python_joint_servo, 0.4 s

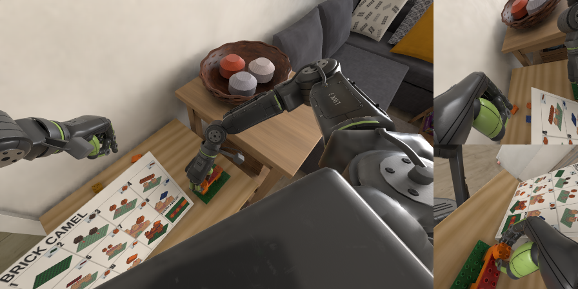R joints 75 39 -116 105 106 -37 -65, 304 -81 801, -4 -1 -100, -40 92 0, 24, tips 15 26 124, 24 66 125, 7 65 125, -10 43 56, -22 41 51. L joints 65 50 -59 131 62 -80 39, 405 111 1041, -1 0 -100, -81 58 0, 0, tips 21 -44 81, 17 -47 124, 6 -44 75, -10 -40 66, -22 -38 60. Torso joints 469. Base. Head -26 58. Camera 85 -30 1423, 48 -23 -85, -44 -90 0
right.servo_j([1.301, 0.681, -2.031, 1.840, 1.854, -0.649, -1.133])
right.gripper.move(0.024)
right.move_thumb(0.015, 0.026, 0.124)
right.move_index(0.024, 0.066, 0.125)
right.move_middle(0.007, 0.065, 0.125)
right.move_ring(-0.010, 0.043, 0.056)
right.move_little(-0.022, 0.041, 0.051)
left.servo_j([1.136, 0.869, -1.032, 2.292, 1.077, -1.394, 0.684])
left.gripper.move(0.000)
left.move_thumb(0.021, -0.044, 0.081)
left.move_index(0.017, -0.047, 0.124)
left.move_middle(0.006, -0.044, 0.075)
left.move_ring(-0.010, -0.040, 0.066)
left.move_little(-0.022, -0.038, 0.060)
torso.move(0.469)
base.move(0.000, 0.000, 0.000)
head.move(-0.452, 1.009)

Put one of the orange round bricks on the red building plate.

right.servo_j([1.287, 0.657, -2.026, 1.814, 1.850, -0.636, -1.117])
right.gripper.move(0.009)
right.move_thumb(0.017, 0.050, 0.116)
right.move_index(0.022, 0.052, 0.121)
right.move_middle(0.006, 0.055, 0.121)
right.move_ring(-0.010, 0.042, 0.056)
right.move_little(-0.022, 0.042, 0.051)
left.move_thumb(0.021, -0.044, 0.080)
left.move_index(0.017, -0.048, 0.125)
left.move_middle(0.006, -0.044, 0.074)
